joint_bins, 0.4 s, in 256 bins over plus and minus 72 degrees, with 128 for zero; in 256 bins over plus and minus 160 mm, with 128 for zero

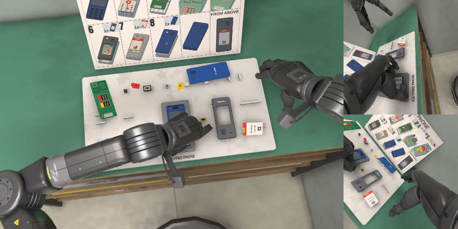R joints 109 62 -76 114 82 -77 34, 507 -232 129, 0 0 -100, 94 34 0, 96, tips 15 -12 123, 21 106 124, 4 106 125, -13 107 122, -28 104 102. L joints 88 31 -73 115 74 -67 20, 438 -23 22, -2 -4 -100, -44 90 -3, 29, tips 16 -17 107, 16 -78 108, 6 -43 74, -10 -40 66, -21 -39 59. Torso joints 170. Base. Camera 250 44 892, 30 -3 -95, -13 -99 -1

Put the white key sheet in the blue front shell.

128 128 128 128 128 128 128 255 128 128 128 128 128 128 128 128 128 128 128 128 128 128 128 128 128 128 125 129 129 125 78 128 128 128 128 128 128 128 128 128 128 128 128 128 128 128 128 128 128 128
